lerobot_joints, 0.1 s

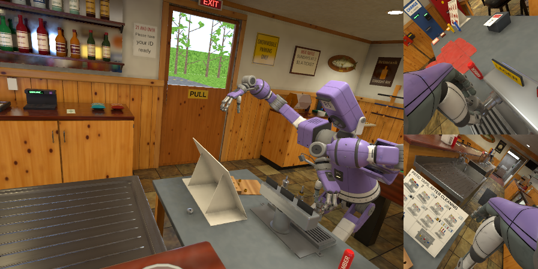R joints 17 116 36 74 118 -71 -6, 522 -453 424, 12 7 -99, 98 12 12, 96, tips 15 -12 123, 21 106 124, 4 106 125, -13 107 122. L joints 148 36 -114 116 89 -106 151, 467 187 182, 0 -2 -100, -22 -98 2, 33, tips 15 -23 124, 24 -71 126, 6 -71 125, -10 -40 66. Torso joints 355. Base. Camera 1318 645 670, -46 -83 -30, -89 45 12
{"right_j1.pos": 16.7, "right_j2.pos": 115.6, "right_j3.pos": 36.1, "right_j4.pos": 74.2, "right_j5.pos": 118.4, "right_j6.pos": -70.5, "right_j7.pos": -6.1, "right_grip.pos": 100, "right_thumb_x.pos": 15.0, "right_thumb_y.pos": -12.1, "right_thumb_z.pos": 123.1, "right_index_x.pos": 21.1, "right_index_y.pos": 105.7, "right_index_z.pos": 124.2, "right_middle_x.pos": 4.0, "right_middle_y.pos": 106.4, "right_middle_z.pos": 125.3, "right_ring_x.pos": -12.5, "right_ring_y.pos": 106.7, "right_ring_z.pos": 121.6, "left_j1.pos": 148.3, "left_j2.pos": 35.8, "left_j3.pos": -113.7, "left_j4.pos": 116.4, "left_j5.pos": 89.2, "left_j6.pos": -105.8, "left_j7.pos": 151.3, "left_grip.pos": 35, "left_thumb_x.pos": 15.2, "left_thumb_y.pos": -22.8, "left_thumb_z.pos": 124.1, "left_index_x.pos": 23.6, "left_index_y.pos": -71.1, "left_index_z.pos": 125.8, "left_middle_x.pos": 6.0, "left_middle_y.pos": -71.0, "left_middle_z.pos": 125.3, "left_ring_x.pos": -10.0, "left_ring_y.pos": -40.2, "left_ring_z.pos": 65.9, "t1.pos": 355.2, "forward.pos": 0.0, "left.pos": 0.0, "turn_left.pos": 0.0}

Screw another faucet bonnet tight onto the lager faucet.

{"right_j1.pos": 16.7, "right_j2.pos": 115.4, "right_j3.pos": 36.0, "right_j4.pos": 74.4, "right_j5.pos": 118.3, "right_j6.pos": -70.4, "right_j7.pos": -5.9, "right_grip.pos": 100, "right_thumb_x.pos": 15.0, "right_thumb_y.pos": -12.1, "right_thumb_z.pos": 123.1, "right_index_x.pos": 21.1, "right_index_y.pos": 105.7, "right_index_z.pos": 124.2, "right_middle_x.pos": 4.0, "right_middle_y.pos": 106.4, "right_middle_z.pos": 125.3, "right_ring_x.pos": -12.5, "right_ring_y.pos": 106.7, "right_ring_z.pos": 121.6, "left_j1.pos": 151.0, "left_j2.pos": 28.6, "left_j3.pos": -120.9, "left_j4.pos": 104.1, "left_j5.pos": 106.1, "left_j6.pos": -105.9, "left_j7.pos": 170.1, "left_grip.pos": 33, "left_thumb_x.pos": 15.5, "left_thumb_y.pos": -24.0, "left_thumb_z.pos": 124.2, "left_index_x.pos": 23.6, "left_index_y.pos": -71.6, "left_index_z.pos": 125.8, "left_middle_x.pos": 6.0, "left_middle_y.pos": -70.8, "left_middle_z.pos": 125.3, "left_ring_x.pos": -9.9, "left_ring_y.pos": -40.2, "left_ring_z.pos": 66.0, "t1.pos": 356.3, "forward.pos": 0.1, "left.pos": 0.2, "turn_left.pos": 0.0}
